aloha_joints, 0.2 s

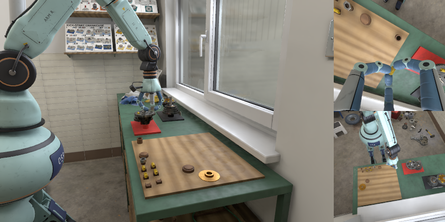R joints -20 26 110 -5 38 -63, 425 156 158, 0 0 -100, 7 100 0, 13, tips 0 -5 130, 18 8 132, -17 8 132. Torso joints 280. Base. Camera 257 -753 403, 25 93 -26, 97 -26 -2
[-0.343, 0.446, 1.913, -0.082, 0.658, -1.092, 0.09, 0.000, -0.005, 0.130, 0.018, 0.008, 0.132, -0.017, 0.008, 0.132, 0.280, 0.000, 0.000, 0.000]

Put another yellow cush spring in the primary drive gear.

[-0.451, 0.518, 1.786, -0.085, 0.714, -1.282, 0.00, 0.000, -0.003, 0.129, 0.011, 0.006, 0.129, -0.010, 0.006, 0.128, 0.280, 0.000, 0.000, 0.000]
